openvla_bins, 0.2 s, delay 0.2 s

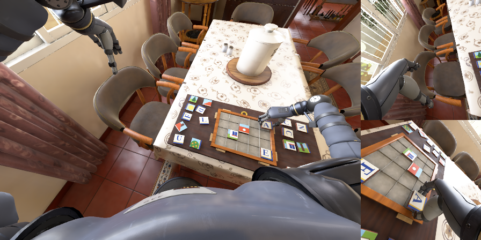R 503 23 696, 6 55 83, -95 -24 22, 51, tips 15 12 124, 24 78 125, 6 78 125, -10 43 56, -22 41 51. L -215 -203 405, 0 54 84, 18 83 -53, 96, tips 15 12 123, 21 -106 124, 4 -106 125, -13 -107 122, -28 -104 102. Base. Camera 653, 0 -54 -84

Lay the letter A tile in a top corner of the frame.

127 130 130 128 128 128 96 128 128 128 128 128 128 128 128 128 128 128 128 128 128 128 128 128 128 128 128 128 255 128 128 128 128 128 128 128 128 128 128 128 128 128 128 128 128 128 128
